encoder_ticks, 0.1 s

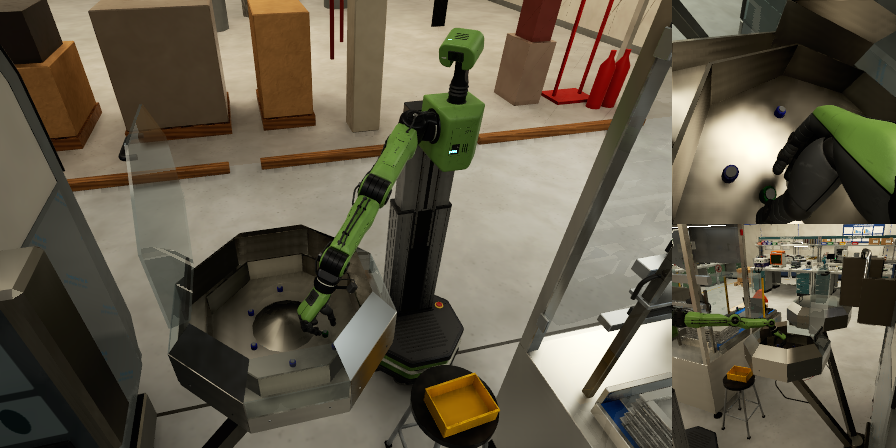R joints 68 38 9 -55 39, 596 -618 1079, 3 16 -99, 34 -93 -14, 34, tips 17 1 125, 21 50 123, 4 50 122, -10 42 110. Torso joints 885. Camera 1379 -743 2072, -78 18 -61, 22 97 0
2823,2485,2145,1422,2489,34,17,1,125,21,50,123,4,50,122,-10,42,110,885

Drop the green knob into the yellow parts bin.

2800,2480,2149,1451,2503,35,17,0,125,21,50,123,4,50,122,-10,42,110,885
